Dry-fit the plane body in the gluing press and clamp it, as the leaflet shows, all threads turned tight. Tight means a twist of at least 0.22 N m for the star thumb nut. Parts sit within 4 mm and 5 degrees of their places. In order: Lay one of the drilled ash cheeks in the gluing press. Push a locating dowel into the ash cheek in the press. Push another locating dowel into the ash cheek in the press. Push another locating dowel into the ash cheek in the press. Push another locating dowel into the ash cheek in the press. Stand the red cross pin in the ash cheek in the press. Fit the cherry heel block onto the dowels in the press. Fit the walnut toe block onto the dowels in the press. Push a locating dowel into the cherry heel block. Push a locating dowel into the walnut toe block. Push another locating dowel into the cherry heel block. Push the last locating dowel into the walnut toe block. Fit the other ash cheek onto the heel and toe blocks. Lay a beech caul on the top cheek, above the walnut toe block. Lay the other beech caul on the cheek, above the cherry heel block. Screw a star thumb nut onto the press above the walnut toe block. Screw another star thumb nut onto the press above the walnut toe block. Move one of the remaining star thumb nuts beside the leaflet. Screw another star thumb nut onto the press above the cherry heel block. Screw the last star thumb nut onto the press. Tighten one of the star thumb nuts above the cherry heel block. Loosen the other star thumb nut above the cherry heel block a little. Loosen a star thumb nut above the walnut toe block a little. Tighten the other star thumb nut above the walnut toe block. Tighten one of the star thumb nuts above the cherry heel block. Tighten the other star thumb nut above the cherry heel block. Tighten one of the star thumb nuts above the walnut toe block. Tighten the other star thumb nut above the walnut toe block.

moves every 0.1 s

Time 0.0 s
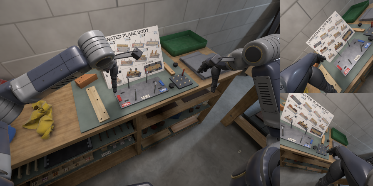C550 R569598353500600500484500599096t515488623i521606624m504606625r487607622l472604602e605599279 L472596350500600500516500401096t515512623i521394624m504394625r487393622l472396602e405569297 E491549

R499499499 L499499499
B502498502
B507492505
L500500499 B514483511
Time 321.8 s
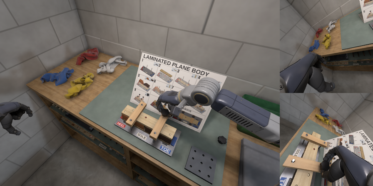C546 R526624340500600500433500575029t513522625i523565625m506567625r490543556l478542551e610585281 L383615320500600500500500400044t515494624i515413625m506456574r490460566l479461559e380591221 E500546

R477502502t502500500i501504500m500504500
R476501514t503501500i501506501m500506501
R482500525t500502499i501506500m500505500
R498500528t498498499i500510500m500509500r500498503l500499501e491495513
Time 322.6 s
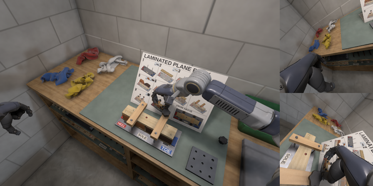C546 R525624349500600500434500575043t513521623i524579625m506579625r490541561l478540555e607584286 L384615320500600499500499400044t515494624i515413625m506456574r490460566l479461559e381591221 E500546

R505501473t499487501r500500502l501499504e510504485
R489501477t502491501r500500502
R479500486t505495501r500500502
R476500500t507500501r500500502
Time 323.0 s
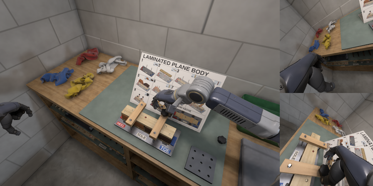C546 R523625342500600500433500574058t508506624i524579625m506579625r490541564l479539559e607585285 L383615320500600500500500400044t515494624i515413625m506456574r490460566l479461559e380591222 E500546

R481501513t508505501
R493500521t505511501r500500501
R507500523t499515500
R520500516t493516500e507497494
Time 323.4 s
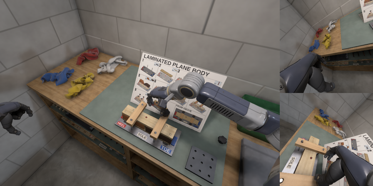C546 R518625347500600499433500575060t526505624i524579625m506579625r490541565l479539559e604585291 L384615320500600500500500400044t515494624i515413625m506456574r490460566l479461559e381591222 E500546

R528501505t490509500e513498486
R526503490t488499500e515502481
R517504478t485489501
R502504474t488479503
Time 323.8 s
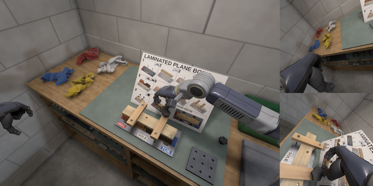C546 R526624346500600501434499575027t513537620i524579625m506579625r490541565l479539559e609585283 L384615319500600499500499400044t515494624i515413625m506456574r490460566l479461559e381591220 E500546

R487504476t495471504
R477503487t505471503
R474501501t513482502
R484500515t519498502
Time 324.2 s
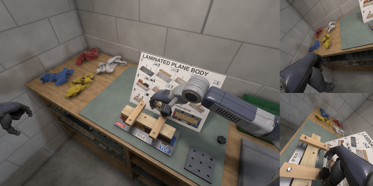C546 R520625344501600499433501574067t501497622i524579625m506579625r490541565l479539559e604586288 L383614320500600500500500400044t515494624i515413625m506456574r490460566l479461559e379591222 E500546

R494500523t519508502e492496511
R506500521t513518502e501497501
R517501515t500524501e508500491
R522502503t490526501e512502484
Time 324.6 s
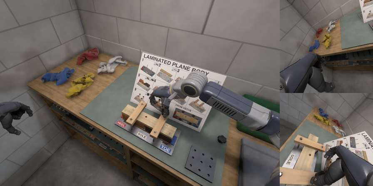C546 R522625349500600498434501575069t537495622i524579625m506579625r490541565l479539559e606585289 L384615320500600500500500400044t515494624i515413625m506456574r490460566l479461559e380591223 E500546

R519502492t483527501
R508502486t479526500
R494501486t482523499
R482501495t485520497
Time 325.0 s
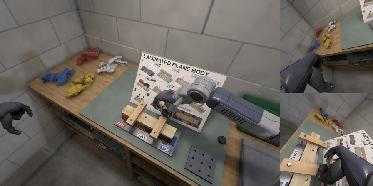C546 R524625342500600499434500575052t521512624i524579625m506579625r490541565l479539559e608586284 L383615320500600500500500400044t515494624i515413625m506456574r490460566l479461559e380591222 E500546

R477501505t489518497
R483501517t491518497
R496501526t491514498e491495513
R512500523t492505499
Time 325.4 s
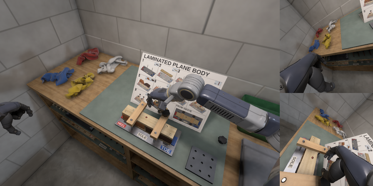C546 R518625346500600499434500575037t514527622i524579625m506579625r490541565l479539559e604585290 L384615320500600500500500400044t515494624i515413625m506456574r490460566l479461559e381591222 E500546

R522500512t497497501
R524499496t504488503
R519499484t505486503
R506500477t505490501
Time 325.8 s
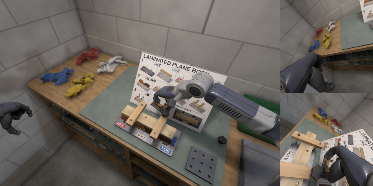C546 R526625348500600500433500575042t510522623i524579625m506579625r490541565l479539559e607586284 L383615320500600500500500400044t515494624i515413625m506456574r490460566l479461559e380591221 E500546

R493501476t505491501
R480500483t508494501e495499507
R472499492t510499501e488498517
R473498497t509505500e486498519
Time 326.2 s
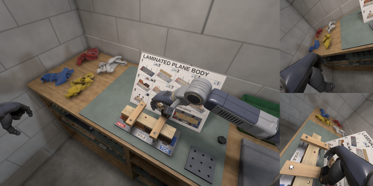C546 R520626341500600500433500574058t515506624i524579625m506579625r490541565l479539559e606586286 L383615320500600500500500400044t515494624i515413625m506456574r490460566l479461559e380591222 E500546

R480497498t505508500
R490498498t500505500
Rt497502500
Rt496501500
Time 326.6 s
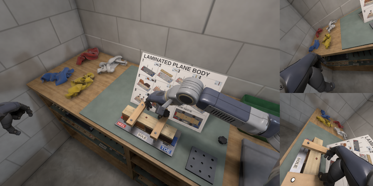C546 R515625341500600500433500574050t518514624i524579625m506579625r490541565l479539559e604586289 L384615320500600499500499400044t515494624i515413625m506456574r490460566l479461559e380591221 E500546

hold
hold
hold
R501491499t500499500i500501500m500501500
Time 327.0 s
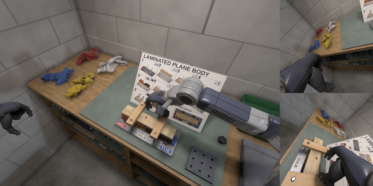C546 R515625341500600500433500574050t515514624i524579625m506579625r490541565l479539559e604586289 L384615320500600500500500400044t515494624i515413625m506456574r490460566l479461559e380591221 E500546

R503483498
R511482496500498500500
R521485494500497500500
R532484493500496500500
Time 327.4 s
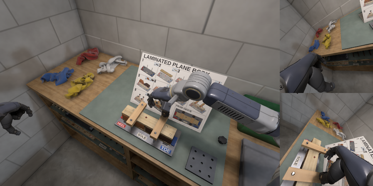C546 R520618340500600500432500573051t515514624i524580625m506580625r490541565l479539559e607583287 L384615320500600500500500400044t515494624i515413625m506456574r490460566l479461559e380591221 E500546

R540483491500494500500e524493470
R546483489500493500500e524493465
R549484488500493500500e522498461
R551491487500492500500e517502460
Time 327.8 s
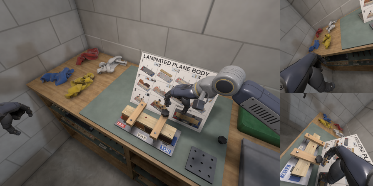C546 R539611336500600500425500566051t515514624i524580625m506580625r490541565l479539559e617581272 L384615320500600500500500400044t515494624i515413625m506456574r490460566l479461559e380591221 E500546

R551499486500492500500
R549510486500493500500
R547519486500493500500
R544527487499493499500e501514466
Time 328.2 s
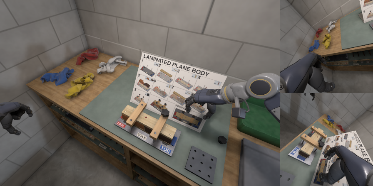C546 R560615330499600501418499557052t515514624i524580625m506580625r490541565l479539559e620587253 L384615320500600500500500400044t515494624i515413625m506456574r490460566l479461559e380591222 E500546

R541532488500494499500
R540534487500494499500
R539534487500494500500
R539534488500495500500
